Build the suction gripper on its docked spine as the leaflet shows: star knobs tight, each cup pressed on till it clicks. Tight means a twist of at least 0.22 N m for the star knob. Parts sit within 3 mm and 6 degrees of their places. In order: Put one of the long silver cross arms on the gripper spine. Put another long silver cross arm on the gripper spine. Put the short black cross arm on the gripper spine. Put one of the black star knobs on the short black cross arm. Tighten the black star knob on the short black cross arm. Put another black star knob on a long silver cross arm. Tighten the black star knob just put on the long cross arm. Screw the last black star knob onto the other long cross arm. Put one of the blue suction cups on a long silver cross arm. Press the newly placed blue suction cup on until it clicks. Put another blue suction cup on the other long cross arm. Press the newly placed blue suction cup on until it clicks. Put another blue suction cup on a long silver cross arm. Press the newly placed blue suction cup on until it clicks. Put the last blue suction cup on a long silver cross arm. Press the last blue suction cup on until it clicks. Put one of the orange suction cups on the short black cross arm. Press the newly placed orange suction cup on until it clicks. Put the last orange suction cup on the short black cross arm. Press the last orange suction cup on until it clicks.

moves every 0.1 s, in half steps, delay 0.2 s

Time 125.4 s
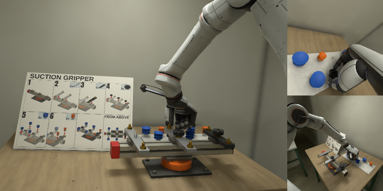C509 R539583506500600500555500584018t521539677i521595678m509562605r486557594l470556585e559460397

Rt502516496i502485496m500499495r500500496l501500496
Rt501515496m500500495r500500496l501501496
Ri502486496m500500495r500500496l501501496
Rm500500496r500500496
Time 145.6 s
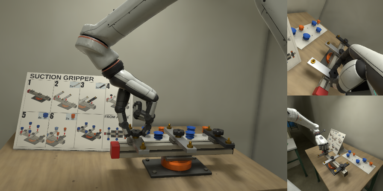C509 R498558439500600501598499520015t517541676i522592677m509562591r486558581l469559574e543453372

R503498497498528502500t510525493m500502498r499502499
R502498498500518500500
R502498498500508500500
hold
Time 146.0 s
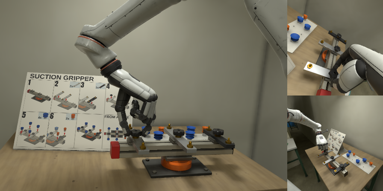C509 R498558439500600500600500501016t516541676i522592677m509564590r486560580l469559572e541455375

hold
Rt506513497i501488497
Rt499500500i500500501
Rt500499500i500501500
Rt500499500i500501500
Rt501498500i500501499
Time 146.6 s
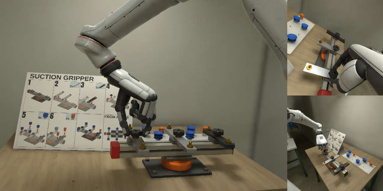C509 R498558439500600500600500499017t516540676i522593678m509564589r485560580l469559572e541455376

Rt501498500i500502500
hold
Ri500501500
Rt502498500m500498506r500499502l501498503
Rt503498500i499501500m500497510r500497509l501497505
Rt503498500m500497511r501498508l500497508
Rt502499500m500500505r501499504
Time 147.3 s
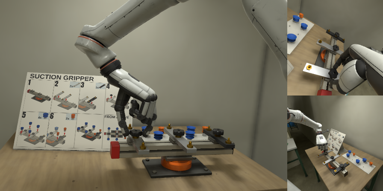C509 R498558439500600500600500498022t517537676i522596678m509563590r485560580l469559573e541456376

Ri500501500m500500503r500500503l501500504
R502498498500482500500t501500500m500500503r500500503l501500502
R502496498500448500500m499500503l501500502
R502496498500444500500t501500501m499500503r500500503l501500502
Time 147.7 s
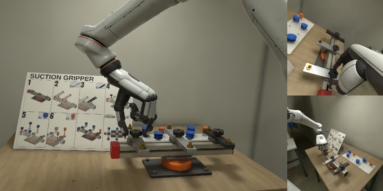C509 R498558439500600500600500498023t520535676i521598678m509561600r486558588l469556581e541456376

R502496498500470500500m500501503r500500503l501500502
hold
hold
Rt500506500i499495500
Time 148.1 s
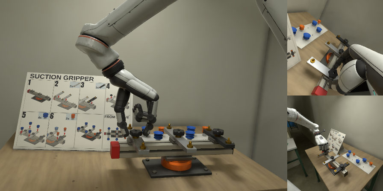C509 R498558439501600499596500529024t521535677i522599678m509560604r486558592l470556584e544451371

Ri500490500
Rt500506500i500490500
Rt500501500i500499500
R502498498t501511497i502491497m500501499r499500499l500500499
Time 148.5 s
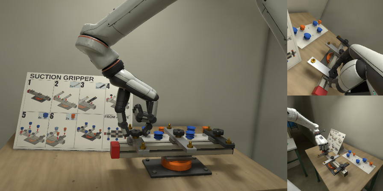C509 R498558439501600500596499529018t521538677i521595678m509561605r486558593l470556584e544451371

R502498498t502522494i503481494m500500496r499500496l500500496
Rt502529491i504474491m500500495l501500496
Rt502527491m500500495r500500496l501501496
Rt502528491i504473491m500500495r500501496l501501496
Rm500500496r500501496
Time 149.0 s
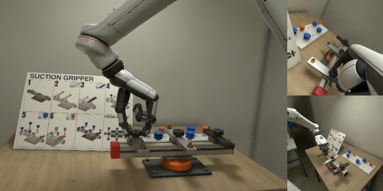C509 R498558439501600500596499529016t522541677i522593678m509562601r486557590l470556581e544451371

R504496501502506502500m500500496r500501496l500501497
R502496498502518502500m500500496r500501496l500501497
R502496498500528500500m500500496r500501496l500501497
R502496498498530500500m500500496r500501496l500501497
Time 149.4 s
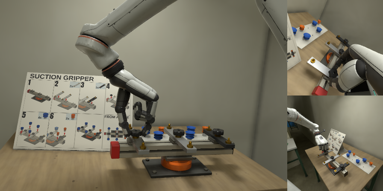C509 R498558439500600500596500527015t521541676i521593678m510562596r486558585l470557577e544451371

R502496498498530500500
R503496497500532500500t507527492m499502498r499502498l500501498
R503496497500532500500
R502496498500532502500t510527492m500501499
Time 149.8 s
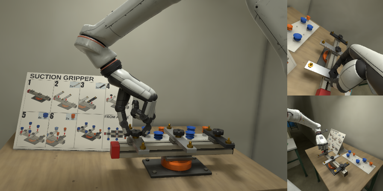C509 R498558439501600500600499502015t516541676i522592678m510562590r486559580l469559573e541455376

R502496498500524502500
R502496498500512502500t512528492i503475492
hold
hold
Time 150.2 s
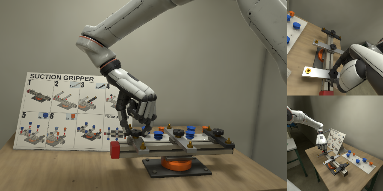C509 R498558439500600500599500484015t515541676i522592678m509564589r485560579l469559572e540457378

Rt507514497i502487497
Rt499500500i500499500
Rt500499500i500501500
Rt500499500i499501500
Rt501498500i500501500
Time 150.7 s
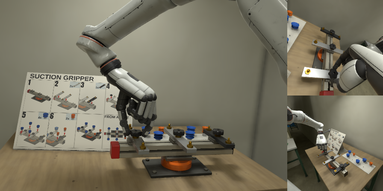C509 R498558439500600500599500483018t514540676i523593678m509564589r485560579l469559572e540457378

Rt501498500i500502500
Rt500497500i500503500
Ri500503499
Rt502497500i500501500m500499504r500499502l500499502
Rt504498500m500499508r501496505l502496504
Rt505499500m500499508r501498508l500498506
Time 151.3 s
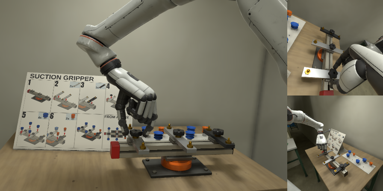C509 R498558439500600500598500482023t515536676i522598678m509564589r485560579l469559572e540457378

Ri499500500m499500509l500499504
Rt502500500m499500503r500500503l501499508
Rm500500503r499500503
Rt501500500m500500503r499500503
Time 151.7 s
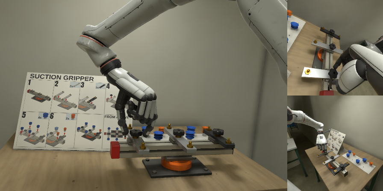C509 R498558439500600500598500482024t520535676i522598678m509562600r486558587l469557578e540457378

R502488498t501494500i500506500r500500503
R502466500500498500500m500500503r500500503
R504454509500488500500m500500503r500500503
R507460526500474500500t500498500
